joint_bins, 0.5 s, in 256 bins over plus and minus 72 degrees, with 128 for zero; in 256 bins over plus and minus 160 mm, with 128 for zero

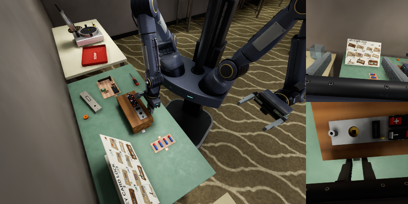R joints -26 45 -7 122 -53 25 -85, 380 -88 63, 12 -5 -99, -40 -92 0, 20. L joints 70 2 -3 132 75 87 31, 327 354 325, 88 -46 -7, -46 -89 6, 110. Torso joints 436. Base. Camera 805 262 783, -51 -40 -76, -60 80 -1

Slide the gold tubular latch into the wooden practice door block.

125 126 129 130 130 130 131 61 128 128 128 128 128 128 128 255 128 128 128 128
